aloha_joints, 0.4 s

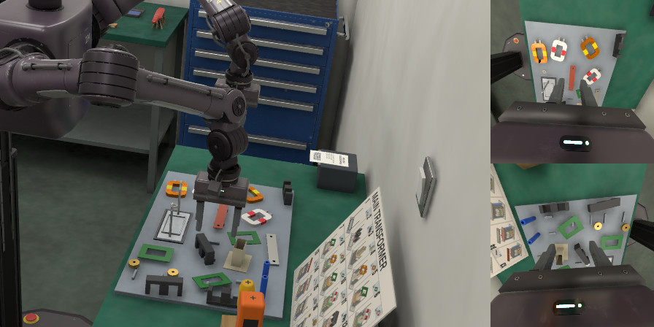R joints 116 34 -126 98 -67 18 60, 507 -194 157, -1 0 -100, -100 -1 1, 66. L joints 130 32 -129 104 -67 28 67, 487 168 233, -1 0 -100, 100 0 -1, 30. Torso joints 740. Base. Camera 618 -1462 975, -5 89 -46, 99 11 12
[2.262, 0.550, -2.247, 1.817, -1.161, 0.494, 1.170, 0.27, 2.019, 0.601, -2.206, 1.703, -1.162, 0.317, 1.040, 0.60, 0.740, 0.000, 0.000, 0.000]

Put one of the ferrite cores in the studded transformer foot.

[2.264, 0.553, -2.246, 1.820, -1.162, 0.494, 1.170, 0.27, 1.828, 0.653, -2.199, 1.474, -1.119, 0.241, 0.795, 0.27, 0.740, 0.000, 0.000, 0.000]
